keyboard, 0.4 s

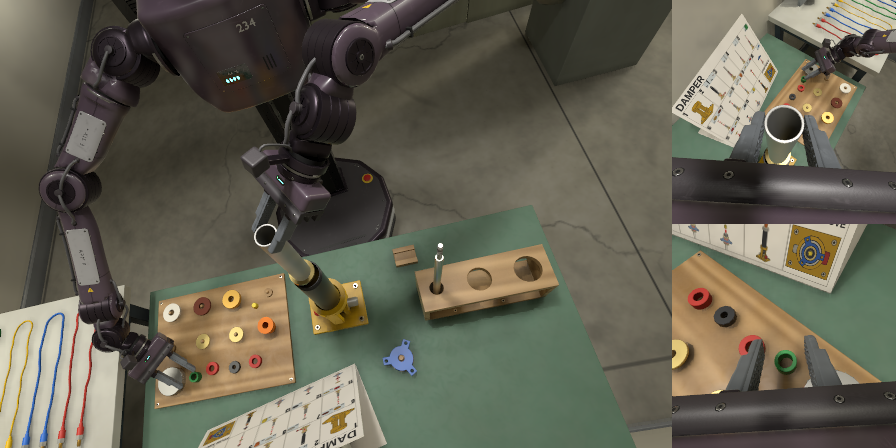R -609 972 46, 60 67 -43, -59 0 -81, 40. L -218 520 226, -58 67 -47, -63 0 78, 37. Base. Camera 1745, -19 89 40, 98 21 0

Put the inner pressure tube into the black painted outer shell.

L> d2 f14 x37
